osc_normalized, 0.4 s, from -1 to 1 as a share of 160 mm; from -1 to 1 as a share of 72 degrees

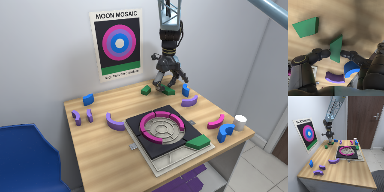R 848 -121 24, -1 1 -100, 40 -92 -1, 27, tips 0 -27 158, 30 123 158, 0 22 160, -30 123 159. Base. Camera 161 209 470, 80 -25 -55, -30 -95 -1

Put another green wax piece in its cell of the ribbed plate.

[0.001, -0.001, 0.015, 0.000, 0.000, 0.000, 0.86, 0.000, 0.010, -0.003, 0.000, -0.054, 0.035, 0.000, -0.006, -0.001, 0.000, -0.048, 0.035, 0.000, 0.000, 0.000]
